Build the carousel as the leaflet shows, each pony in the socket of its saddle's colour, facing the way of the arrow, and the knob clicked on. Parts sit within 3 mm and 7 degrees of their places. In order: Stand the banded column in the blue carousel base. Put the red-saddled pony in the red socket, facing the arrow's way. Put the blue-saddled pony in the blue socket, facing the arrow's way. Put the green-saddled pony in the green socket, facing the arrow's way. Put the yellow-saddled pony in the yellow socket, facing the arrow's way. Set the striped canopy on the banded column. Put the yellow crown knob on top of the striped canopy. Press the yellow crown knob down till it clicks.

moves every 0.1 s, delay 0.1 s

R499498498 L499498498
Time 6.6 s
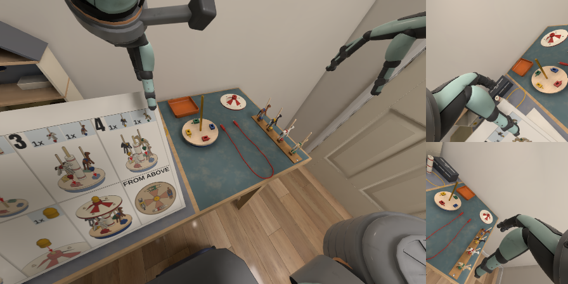C551 R575527322500600500461500592081t513490603i518589604m503590605e625519252 L474537310500600500539500408080t513510603i518411604m503410605e415507258

R500496498e499495499 L500496498e501496498
R500491497e498485493 L500491497e502484492
R500485496501500500500e498475489 L500485496501500500500e504474488
R500480496e499469489 L500480496e505470486
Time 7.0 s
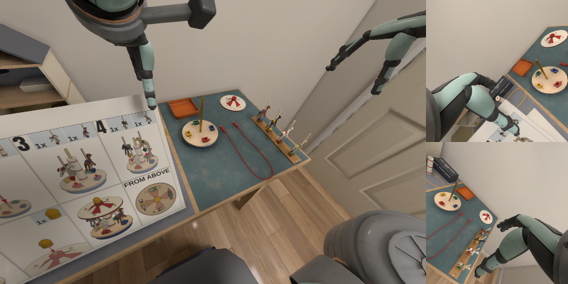C550 R575527323500600500461500592081t513490603i518589604m503590605e624518251 L473537311500600500540500408080t513510603i518411604m503410605e415505257

R500476496e499467493 L500476497501500500500e506469487
R500473498e499467496 L500473498e507469487
R500476500e500471498 L499476499e506473490
R499479500e501474498 L499480500e505477493
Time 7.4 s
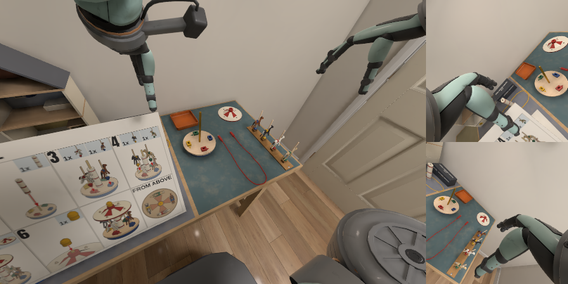C547 R572528329500600500460500592081t513490603i518589604m503590605e621515254 L471537316500600501540501408080t513510603i518411604m503410605e415502257

R499480499501500500500e502475498 L499480500e505478494
R499479499e502475499 L499479499e504478493
R499478498e502476500 L499478498e505478493
R499480498e502477501 L499480498e504479494
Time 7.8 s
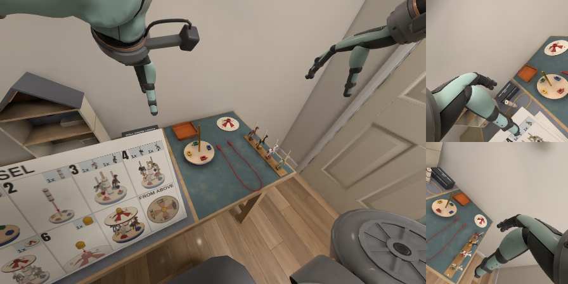C545 R569530335500600501460499592081t513490603i518589604m503590605e619515258 L468540322500600501540501408080t513510603i518411604m503410605e415502258

R499480499e502477501 L499481498e504479495
R499478499500500500500e501476501 L499480499e505479495
R499480499e501478501 L499481499e505480496
R499481499e502479502 L499481499e505481496
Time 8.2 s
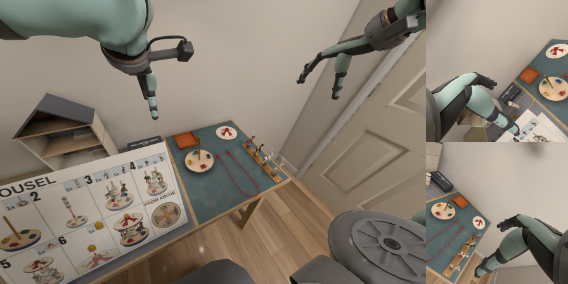C543 R567532340500600501460499591081t513490603i518589604m503590605e617515263 L465542327500600501541501409080t513510603i518411604m503410605e415503260

R499478499e501479502 L499479499e505479496
R499479499e501479502 L499479499e505480496
R499482499500500500500e501480502 L499481499500500500500e504481497
R499481499e501480502 L499481499e504481497
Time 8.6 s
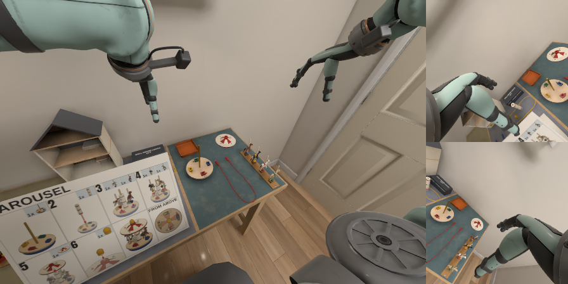C541 R564534345500600500459500591081t513490603i518589604m503590605e616514269 L463544332500600501541501409080t513510603i518411604m503410605e415502262

R499479499e501479502 L499481499e504481497
R499481500e500478501 L499482499e504480498
R499484499500500500500e501478500 L499485499e503481498
R499490499e500483499 L499490499e502487499
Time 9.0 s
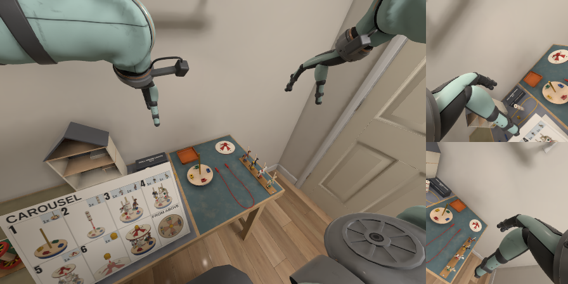C539 R563536349500600500459500591081t513490603i518589604m503590605e615516272 L462546335499600501541501409080t513510603i518411604m503410605e414504263

Re499490499 Le502494500
R499498499
R499497499500500500500
L499497499
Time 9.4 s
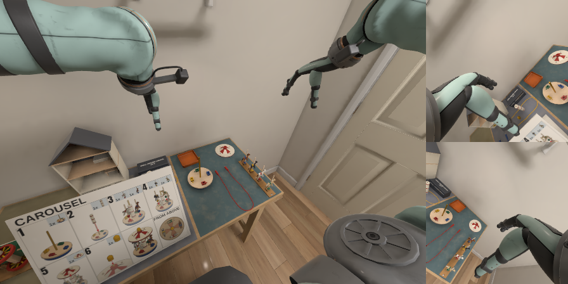C539 R562538350500600500459500591081t513490603i518589604m503590605e614514273 L461548336500600500541501409080t513510603i518411604m503410605e414504264

L499497498500500500500
hold
R498499499500499499500
R495505504500497498500
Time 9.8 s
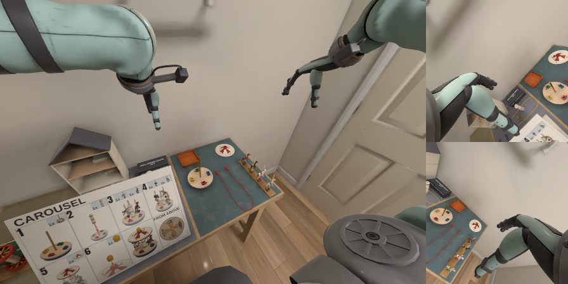C539 R562538350500600500459500591081t513490603i518589604m503590605e614514272 L461548336500600500541500409080t513510603i518411604m503410605e414504264

R490514511500494498500
R485522517499492497500
R479530521499490497500
R474536524500488497500
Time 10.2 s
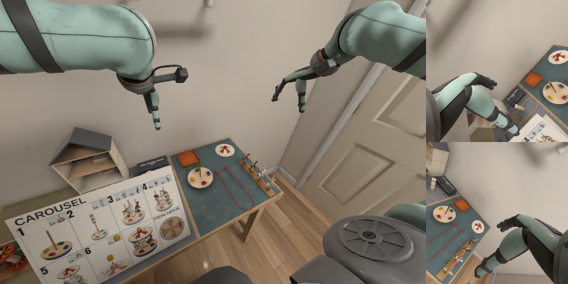C539 R556548358505600498448504586081t513490603i518589604m503590605e614524287 L461548336500600500541501409080t513510603i518411604m503410605e414504264

R470540523501487498500
R467543521501488500500e486552544
R465544518501490501500e483560540
R466543514501492502500e480561531
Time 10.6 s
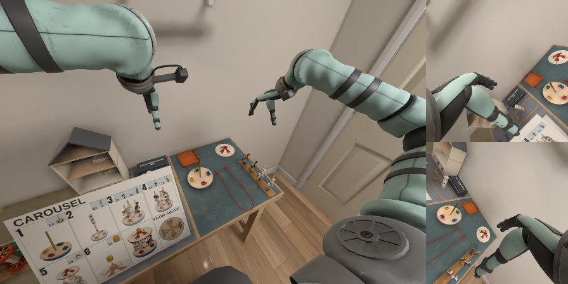C539 R544565367506600499435504576081t513490603i518589604m503590605e611540302 L461548336500600500541501409080t513510603i518411604m503410605e414504264

R469540510501494503500e476558524
R473535506501496503500e477552516
R478527503500498503500e480541510
R484519501500499502500e484529506
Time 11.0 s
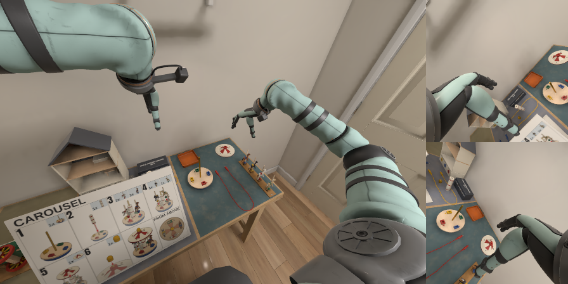C539 R531583372502600500429501570081t513490603i518589604m503590605e601565313 L461547336500600500541500409080t513510603i518411604m503410605e415503263

R490510499e490517503 L500498498
R496502498
R499499498500500501500
hold
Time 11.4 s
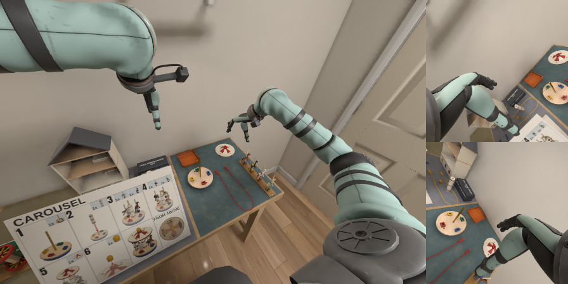C539 R527587372500600500428500570081t513490603i518589604m503590605e597573315 L461547336500600500541500409080t513510603i518411604m503410605e415503263

hold
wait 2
R499497498
R499495497
hold
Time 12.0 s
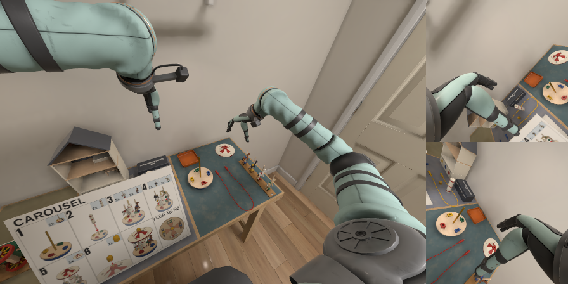C539 R527587372500600500428500570081t513490603i518589604m503590605e597573315 L461547336500600500541500409080t513510603i518411604m503410605e415503263

hold
hold
B500499504
B499496514
B497492527
